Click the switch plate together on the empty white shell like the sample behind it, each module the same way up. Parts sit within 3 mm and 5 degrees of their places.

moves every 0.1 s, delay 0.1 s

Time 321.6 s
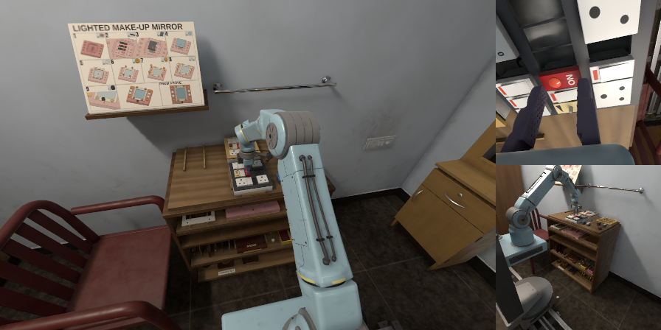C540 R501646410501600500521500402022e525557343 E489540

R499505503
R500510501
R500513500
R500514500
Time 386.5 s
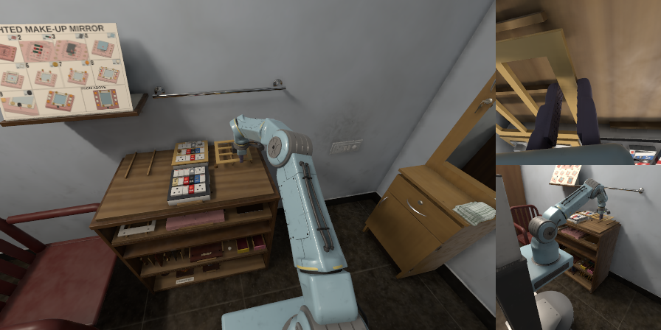C540 R489646429497599514520514403017e527572353 E489540

R466491458
R466496457
R466498457
R465499457e486483483
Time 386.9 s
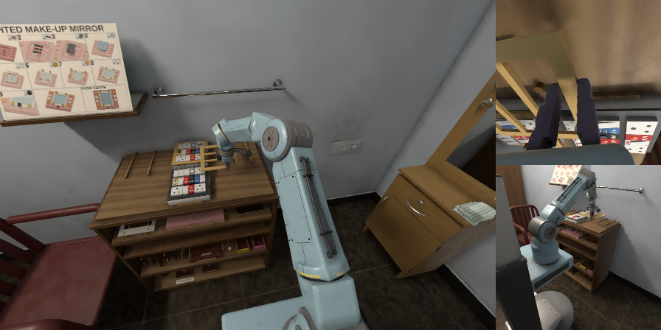C540 R474644410497599514520514403017e521560345 E489540

R465500458e485485484
R464500457e482487484
R465499457
R468500460
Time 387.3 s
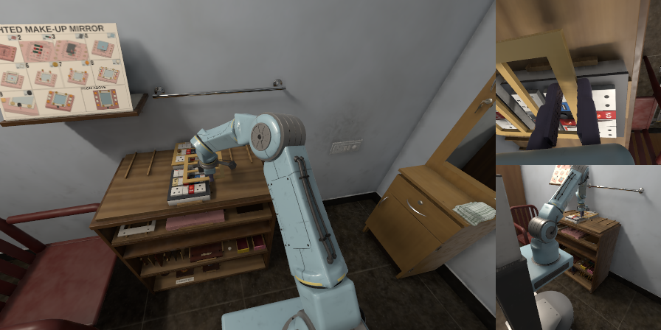C540 R458644391497599513520514403017e514554337 E489540

R471501465
R478501474
R487501484
R495501493
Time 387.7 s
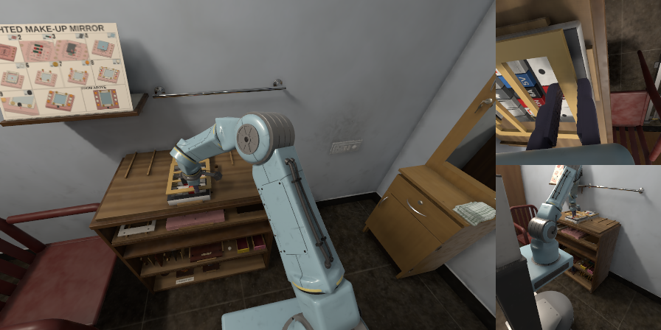C540 R449644380497599513520514403017e508552333 E489540

hold
hold
hold
R498504501501500497500
R496508502502500494500
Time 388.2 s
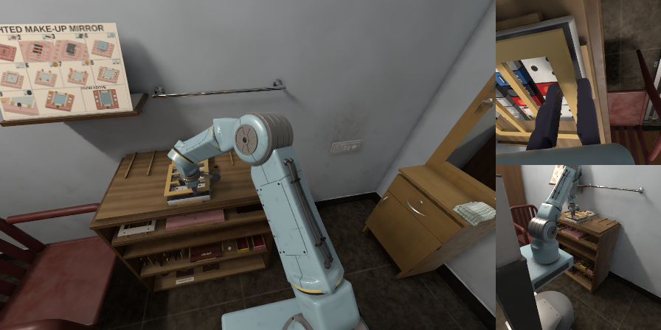C540 R448645380499599514520514403017e506553333 E489540

R496509501502500496500
R499506501
R501503499
R501502498
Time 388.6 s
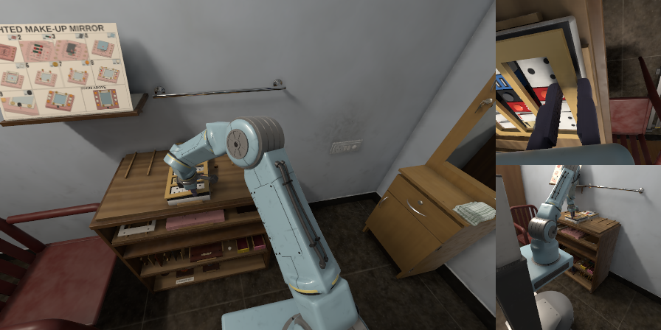C540 R447648380502599515521515403017e504554333 E489540

hold
R501502498
R501501500
R502500501500500500500
